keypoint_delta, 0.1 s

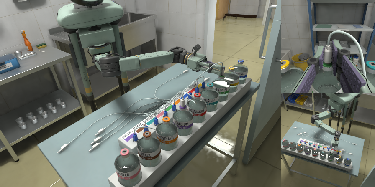R 310 445 852, 69 6 -72, -72 0 -69, 14. Base. Camera 666, -6 53 84, 99 12 0

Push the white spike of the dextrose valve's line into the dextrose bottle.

R500504500509498508491498492 B500500500
